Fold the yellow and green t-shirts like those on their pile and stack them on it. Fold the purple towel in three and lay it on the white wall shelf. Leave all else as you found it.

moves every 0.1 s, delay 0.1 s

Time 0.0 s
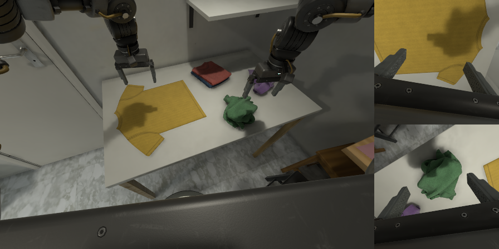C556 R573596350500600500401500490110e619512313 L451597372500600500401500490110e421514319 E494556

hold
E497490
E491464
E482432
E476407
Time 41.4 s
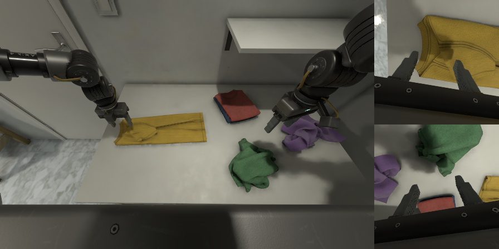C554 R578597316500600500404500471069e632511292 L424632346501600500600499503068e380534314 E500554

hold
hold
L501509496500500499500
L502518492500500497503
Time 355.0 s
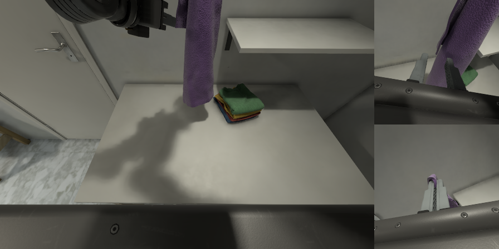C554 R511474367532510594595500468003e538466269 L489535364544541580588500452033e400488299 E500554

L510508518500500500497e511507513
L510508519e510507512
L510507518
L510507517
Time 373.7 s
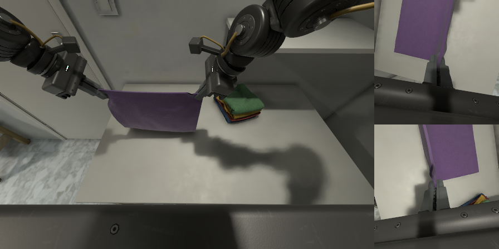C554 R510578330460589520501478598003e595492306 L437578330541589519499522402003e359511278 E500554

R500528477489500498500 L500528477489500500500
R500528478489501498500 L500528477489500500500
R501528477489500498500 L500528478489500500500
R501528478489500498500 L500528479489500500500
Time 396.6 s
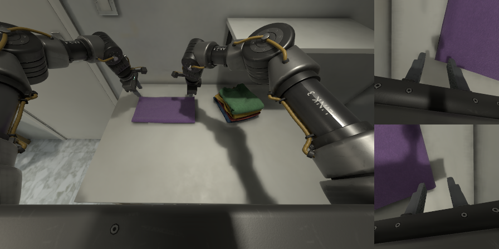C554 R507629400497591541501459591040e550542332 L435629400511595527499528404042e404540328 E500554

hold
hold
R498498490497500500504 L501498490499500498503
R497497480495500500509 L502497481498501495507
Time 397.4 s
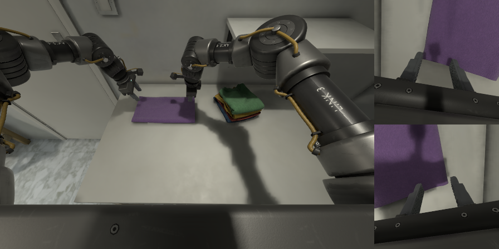C554 R505628387496595531501469595052e554538331 L436628388523595523499523403052e390539321 E500554

R496500465492500501500 L504500466496502491500e474500484
R496503465493500501500 L505502465496502491500
R495507464493499501500 L506506465496502492500
R494510465493499501500 L506508466497502492500
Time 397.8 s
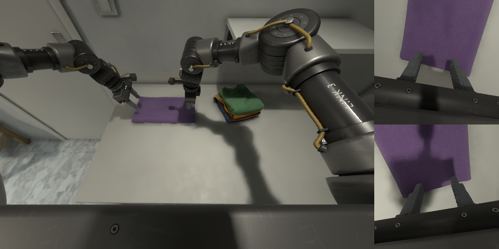C554 R503628373494597522502478598052e557537332 L438628374535592516499518402052e379540315 E500554

R496513469494500501500 L505511470497501494500
R497514475496500500500 L504512476498501495500
R499516483498500500500 L503515484
R500518489 L501518489
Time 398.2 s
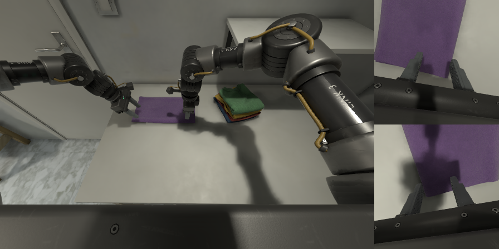C554 R501633361493599515501485599052e558540332 L440633363542590513499515401052e373545310 E500554

R500518494 L500518494
R500516496 L500517496
R500513498 L500513499
R500510500 L500510499
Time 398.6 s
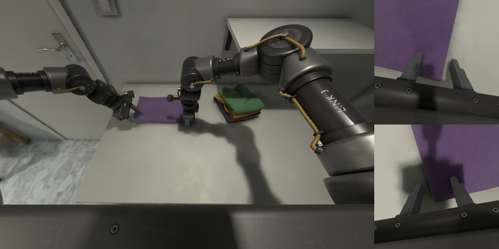C554 R501641359493599515501485599052e558545332 L440640360542590513499515401052e373549310 E500554

R500508500 L500507500
R500505500 L500505500
R500503500 L500503500
hold
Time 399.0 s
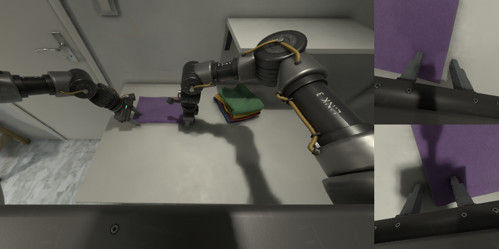C554 R501643359493599515501485599052e557547333 L440642361542590513499515401052e373550311 E500554

hold
R500503501500500500495 L500502501500500500495
R500503503500500500489 L500502502500500500489
R500503504501500500500 L500502504501500500500
R500503505502500500485 L500502504502500500494
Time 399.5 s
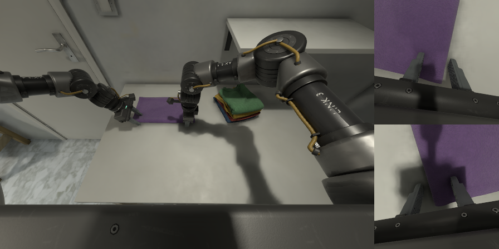C554 R501643360493599515501485599043e557547333 L440642361542590513499515401041e373550311 E500554

R501502504503500500500 L500502504503500500500
R501502504503500500493 L500502503503500500493
R501502505504500500500 L500502504503500500500
R500503504504500500494 L500502504503500500494
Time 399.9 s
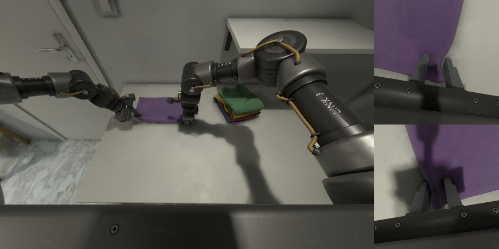C554 R501643361493598519501481598028e558547333 L440642363543589517499520402028e373551310 E500554

R500502504505500500500 L499501505505500500500
R500502504505500500493 L499502504505500500493
R501502505505500500500 L499502504505500500500
R501503505503500500494 L500503504504500500494
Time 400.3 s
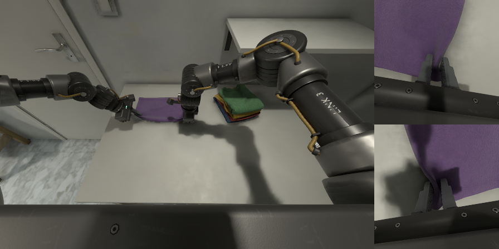C554 R501643363493596527501473596016e558546333 L440642364543587523499526404016e371552309 E500554

R501503504502500500500 L500503504
R501504503
L499504502
hold
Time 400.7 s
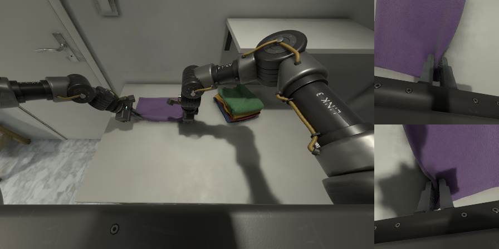C554 R501643364493595530501470596011e558547333 L440642365543586526499530404012e371552309 E500554

R501504502500500499496 L499504502500500501495
hold
hold
R501505500499500500500 L499504501499499500500
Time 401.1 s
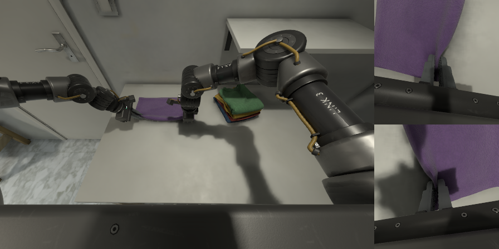C554 R501643364493595530501470595008e557546333 L440642366543586526498530405010e371552309 E500554

L499504501499499500495
hold
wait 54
R501499502501500499500 L499498501501500501500
R501492503503500499500 L499493501503500501500
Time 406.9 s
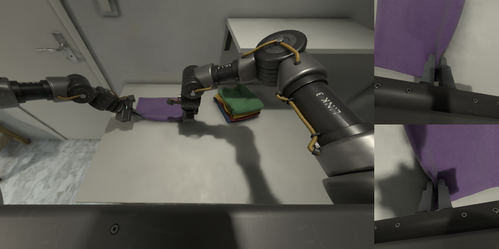C554 R501642364493595531501469595007e558546333 L440641365543586528499531405008e370552308 E500554

R501486503506500500500 L499487502506500500500
R501481503507500500500 L500482501507500500500
R501479501508500500500 L500480500508500500500
R501479501508500500500 L499480500509500500500e491490490
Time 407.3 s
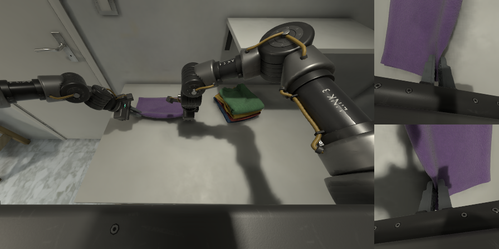C554 R501635365493592539501461592007e558541332 L440635366543583535499539408008e367550305 E500554

R501480501508500500500 L499481500509500500500e491493490
R500480501509500499500 L500480501509500500500e491495490
R500480500510500499500 L500480500509500500500e490496488
R501480499510500500500 L499479499510500500500
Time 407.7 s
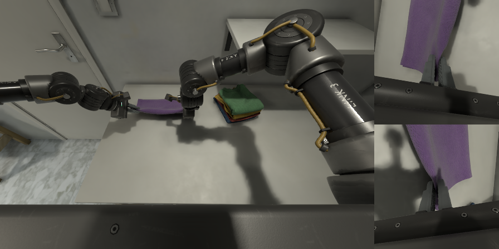C554 R501626365493585552501448585007e557535331 L440626366543578546499551414008e364547301 E500554

R501480499509500500500 L499479499510500500500
R501478500509501500500 L500478500509500500500
R501479500508501499500 L500479500509500500500
R501479499508500499500 L499478500509500500500
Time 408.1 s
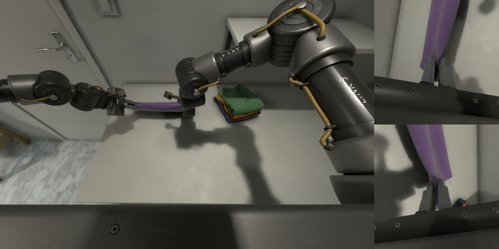C554 R501618365494579561501439579007e556529330 L440618366543572554499561420008e360546296 E500554

R501478497508500499500e490482494 L500477498509500500500
R500477496508500500500e488479492 L500476496509500500500
R500476495508500500500e486475490 L500477495508499500500
R500478494508500500500e483474488 L500478494507499500500
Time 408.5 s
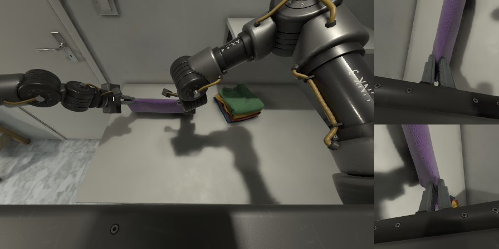C554 R501609363493572569501431572007e552521327 L440609364543565562499569428008e357544291 E500554

R501482495506501500500e484478489 L500482495506500500500
R501487497505501499500 L500487496505500500500
R501492499 L500492499503500500500
hold
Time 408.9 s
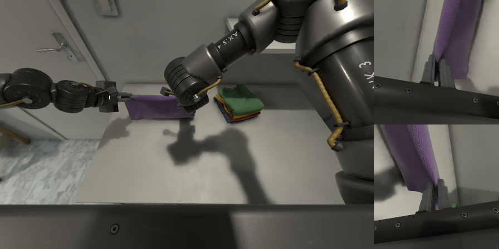C554 R501603362494567574501426567007e547515324 L440603363543561566499574433008e355544289 E500554

R501500500500500500500
hold
hold
hold
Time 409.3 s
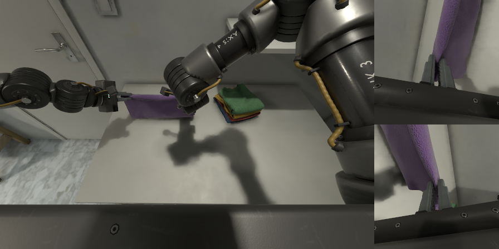C554 R501603362494567574501426567007e547515324 L440603363543561566499574432008e355544289 E500554

hold
hold
hold
hold
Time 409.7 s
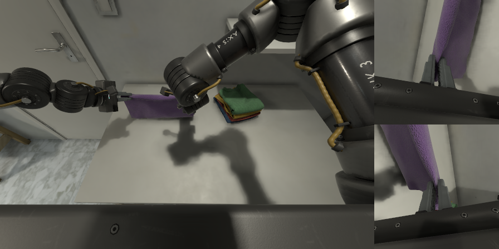C554 R501603362494567574501426567007e547515324 L440603363543561566499574432008e355544289 E500554

hold
hold
hold
hold
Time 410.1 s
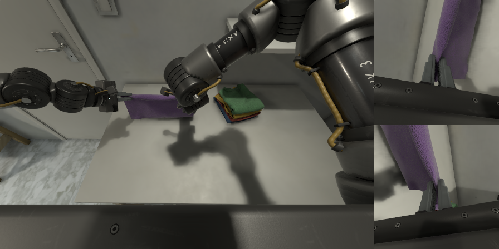C554 R501603362494567574501426567007e547515324 L440603363543561566499574432008e355544289 E500554

hold
hold
hold
hold
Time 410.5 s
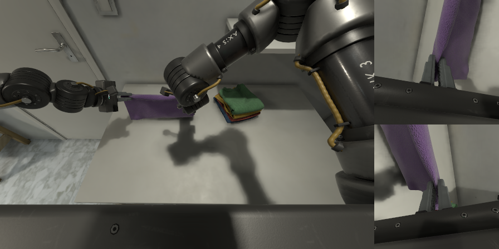C554 R501603362494567574501426567007e547515324 L440603363543561566499574432008e355544289 E500554

hold
hold
hold
hold
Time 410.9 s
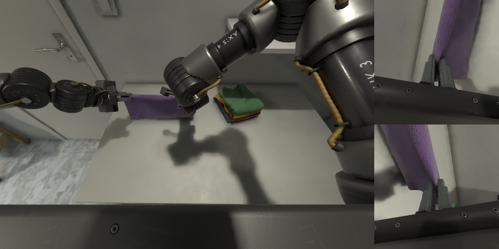C554 R501603362494567574501426567007e547515324 L440603363543561566499574432008e355544289 E500554

L499499499
R500496500 L499496499
R500491500e500492500 L500491500e500491499
R501485499e500485500 L500485500e500484500
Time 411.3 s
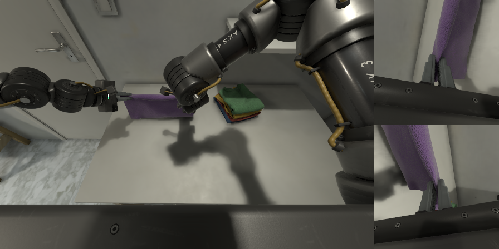C554 R501603362494567574501426567007e547514323 L439603363543561566499574432008e355543288 E500554

R501480499e499480500 L500480500e500479500
R501476499e500477499 L500476499e500478499
R500474500e501475499 L500473500e500477499
R500475500e501476499 L500474500e499478499
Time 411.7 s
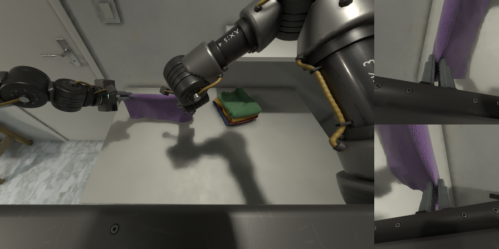C554 R501602362494567574501426567007e548515323 L440601363543561566499574432008e355543288 E500554

R501477500e500477499 L500477500e499478499
R501479500e500479500 L500480500e499480499
R501480500e500480500 L500479500e500480499
R500481500e499481500 L500481500e499481499
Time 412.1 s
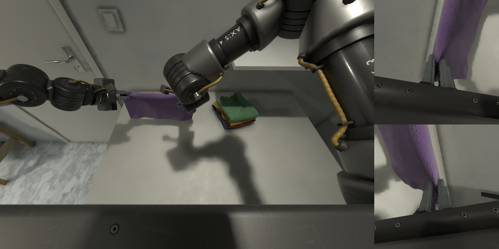C554 R501601362494567574501426567007e548513323 L440601363543561566499574432008e355542288 E500554

R500480500e499480500 L500480500e499481499
R501480500e499479500 L500480500e499480499
R501478500e500478500 L499478500e499479499
R501477500e500478500 L500477499e499478499
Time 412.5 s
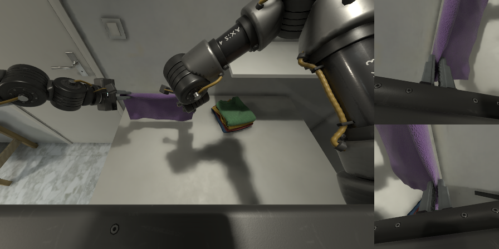C554 R501601362494567574501426567007e548513323 L440601363543561566499574432008e355542288 E500554

R500477500e500478500 L500477499e499478499
R500479500e499479500 L500478500e500479499
R500479500e499479500 L500479500e500480499
R501480500e499479500 L500480500e500480499
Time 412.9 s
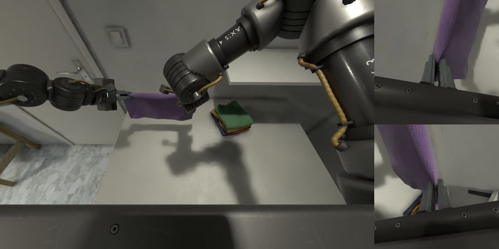C554 R501601362494567574501426567007e548514323 L440601363543561566499574432008e355543288 E500554

R501480499e499479500 L500480500e499480499
R501479499e500479500 L500478500e499479499
R500478500e500479500 L500478500e499479499
R501481500e499480500 L500480499e499480499
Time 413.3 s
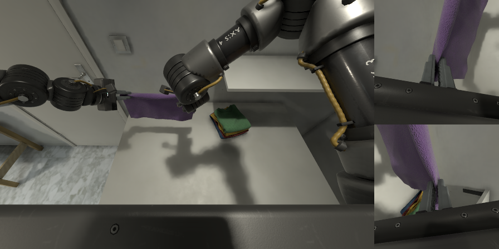C554 R501601362494567574501426567007e548513323 L440601363543561566499574432008e355542288 E500554

R501485500e498483501 L500485500e499483500
R500490500e498489502 L500490500e499488500
R500496500e499496501
Re499499500
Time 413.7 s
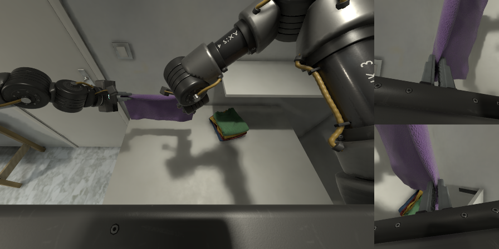C554 R501603362494567574501426567007e547515324 L440603363543561566499574432008e355543289 E500554

hold
hold
hold
hold
B500500494
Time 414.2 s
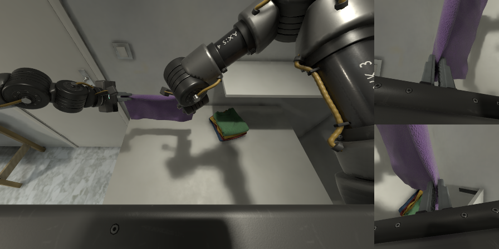C554 R501603362494567574501426567007e547515324 L440603363543561566499574432008e355543289 E500554

B500500480
B500500461
R504500500 L503499501 B500500447
B500500440
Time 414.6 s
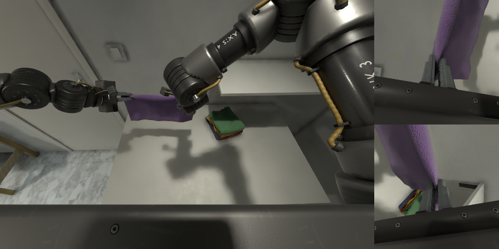C554 R502603362494567574501426567007e550515323 L440603363544561566500574433008e358543292 E500554

B500500442
B500500452
B500500468
hold
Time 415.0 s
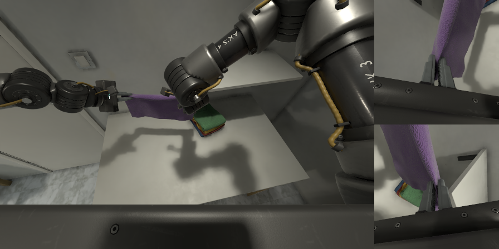C554 R501604362494567574501426567007e547515323 L440603363543561566499574433008e355543290 E500554

R497499499 L496500498
hold
hold
hold
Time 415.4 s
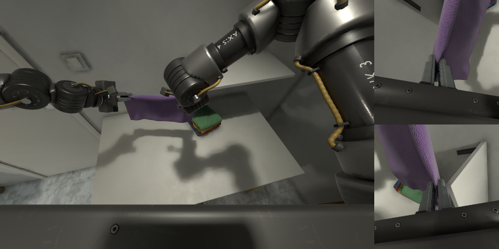C554 R502603362494567574501426567007e547515324 L440603363543561567500574433008e355543289 E500554

hold
hold
hold
L499500500500500500500
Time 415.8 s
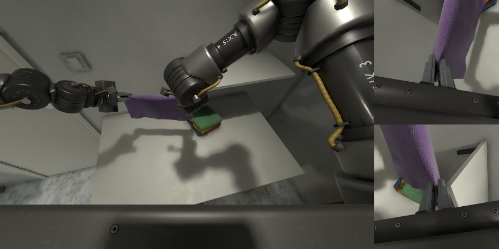C554 R501603362494567574501426567007e547515324 L439603363543561567500574433008e355543288 E500554

L500500500
hold
R501500500
hold
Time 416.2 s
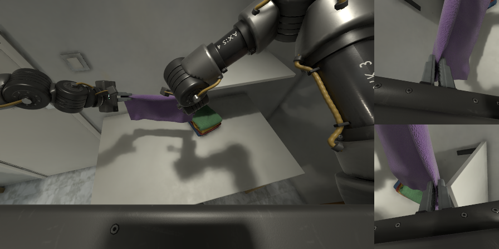C554 R501603362494567574501426567007e547515324 L440603363543561566500574433008e355544289 E500554

hold
hold
hold
hold
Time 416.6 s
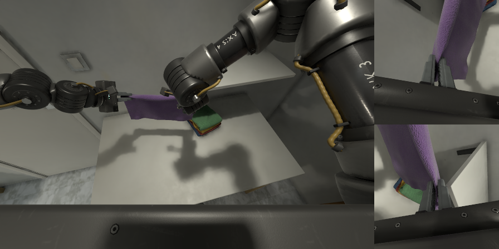C554 R501603362494567574501426567007e547515324 L440603363543561566500574433008e355543289 E500554

hold
hold
hold
hold
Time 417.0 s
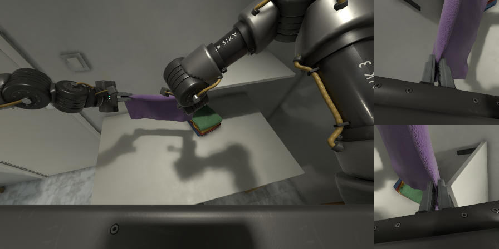C554 R501603362494567574501426567007e547515324 L440603363543561566500574433008e355543289 E500554

R502489500501500500500e499486493 L501489499501500500500
R504478500502500500500e498473487 L503478498502500500500
R506468499503500500500e502468484 L505469497503500501500
R507464498504500499500 L507464497504499501500
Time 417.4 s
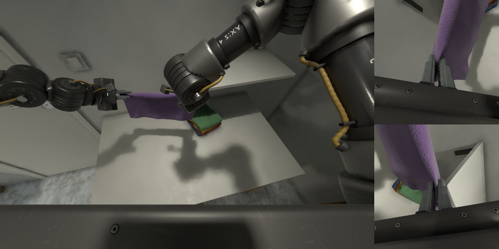C554 R502598362494566575500425566007e547506319 L440598362544560567500575434008e355540288 E500554

R508461500504500499500 L508460498505499501500
R509460502504500499500 L509459499505499501500
R511461502504500500500 L510461500504499501500
R513463502504500500500 L512463501504499500500e509474504
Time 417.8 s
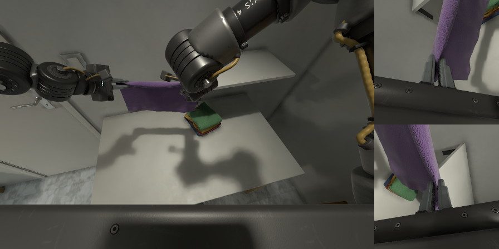C554 R505582362494561579499421561007e553496314 L444582362542556572500579438008e357531289 E500554

R516461505504500500500e528482490 L515461503505499500500
R520461509504499499500 L520461504505499500500
R525463513504499499500 L524463507504498500500
R528466516504499499500 L527465510504498500500
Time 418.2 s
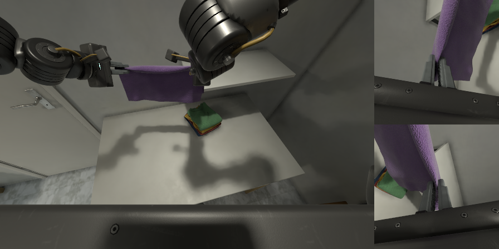C554 R512566365494557582498418557007e567489310 L450566363541551575502582443008e364519293 E500554

R528473517504499499500 L528472512504498500500
R528480519504499499500 L528480513504498500500
R528488521 L527488515504498500500e531482520
R528493525503499500500 L528493518504498500500e532485521
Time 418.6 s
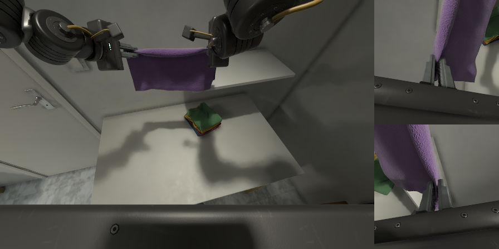C554 R523556372493553584496415553007e582489308 L462556368539548578503585447008e376510301 E500554

R529496529503499500500 L529495523503497500500
R531497533504498500500 L531497527503497500500
R533497536503498499500e537520501 L532497530504497500500
R533497539503498499500e535520500 L533497532504497500500
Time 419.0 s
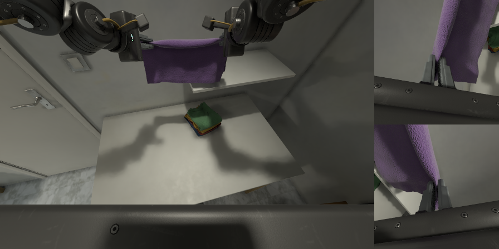C554 R536554384491550586495413550007e598496309 L474554378537545581505586450008e391507310 E500554

R531497540503498500500e531521500 L532497533503497500500
R530497540503498500500 L530498534503497500500
R530498540503498500500 L529498534503498500500
R528498540503498500500 L528498534503498500500
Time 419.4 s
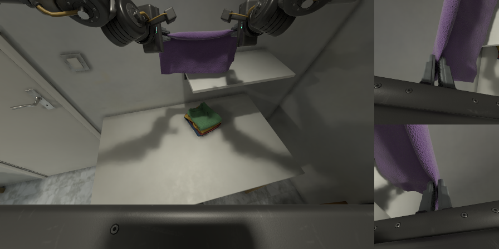C554 R548553400489547588493412547007e609505309 L487553391533542584507588453008e407508318 E500554

R526499538503498500500 L526499532503498500500
R523498535 L523500531503498500500
R520499531503499500500 L520500528503498500500
R518500529 L518500525503498500500
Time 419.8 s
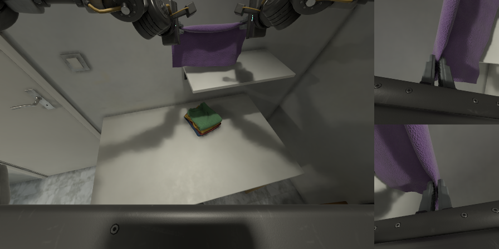C554 R560553417487544589492410544007e612511310 L499553406531540586508589456008e420511324 E500554

R517501529503499500500 L516501524503498500500
R516501529 L516502525503499500500
R516502528502500500500 L516503526503499500500
R515503528503500500500 L515503526
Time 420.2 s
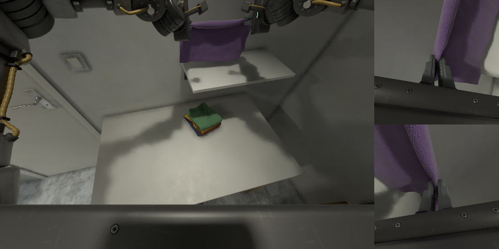C554 R567554427487542590491410542007e611516314 L506554415529538588508591458008e431515327 E500554

R514504527 L514504525502499500500
R514503526502499500500 L513504523503499500500
R513503524502499500500 L512504522503499500500
R511503522502500500500 L511504521503499500500
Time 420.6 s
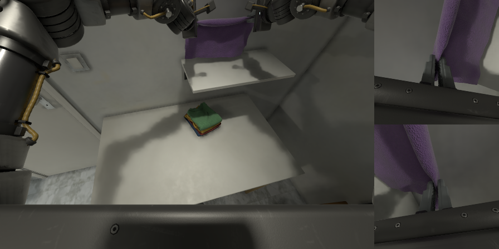C554 R573555438486540590491409539007e607522318 L513555425528536589509591461008e442521328 E500554

R510503519502500500500 L509503519
R509503517502500500500 L508503516502499501500
R508502514e489508507 L506502513
R506501510e489504506 L505502509
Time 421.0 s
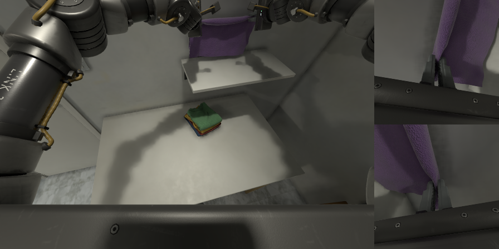C554 R577557446485538591491408537007e602526322 L517557432527534590508592462008e451525329 E500554

R503499505501500500500e494501503 L502501505
Re498500501
hold
hold
